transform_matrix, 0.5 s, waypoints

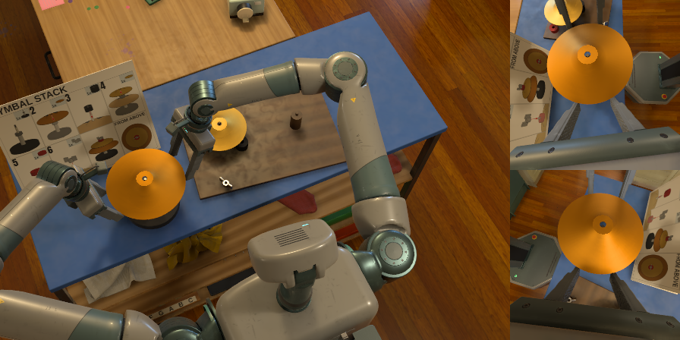R 581 56 131, -6 33 -94, 99 17 0, 72. L 545 269 132, 6 -33 -94, -98 -17 0, 72. Base. Camera -245 254 1719, 41 -21 -89, -41 -91 2
right matrix: -0.157 0.986 -0.061 0.581 0.930 0.168 0.328 0.056 0.334 -0.005 -0.943 0.131; gripper: 0.072
left matrix: 0.165 -0.985 0.056 0.545 -0.928 -0.174 -0.329 0.269 0.334 0.002 -0.943 0.132; gripper: 0.072
base: 0.000 0.000 0.000

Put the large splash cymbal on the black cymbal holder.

right matrix: -0.138 0.989 -0.047 0.582 0.930 0.146 0.338 0.056 0.341 0.002 -0.940 0.110
left matrix: 0.143 -0.989 0.048 0.546 -0.928 -0.151 -0.340 0.265 0.343 0.004 -0.939 0.111
